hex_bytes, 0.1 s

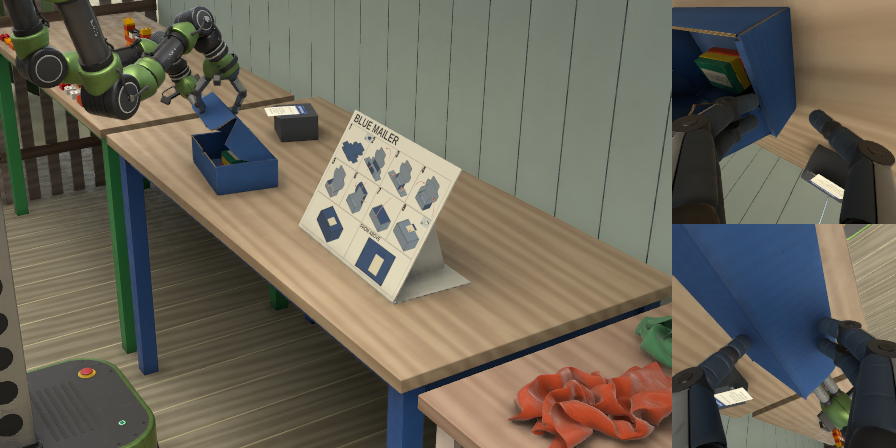R -298 811 2476, -12 98 18, -99 -10 -7, 66, tips 0 -42 145, 12 41 147, -12 41 147. L -340 903 2623, 53 77 -36, -11 48 87, 50, tips 0 34 145, 12 -33 147, -12 -33 147. Base. Camera 995, 0 42 91, 100 0 0

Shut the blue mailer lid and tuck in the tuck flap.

8008008008008008007C38007F880D8008008008008008008027F780380080080099C800800800800800800800800800800800800
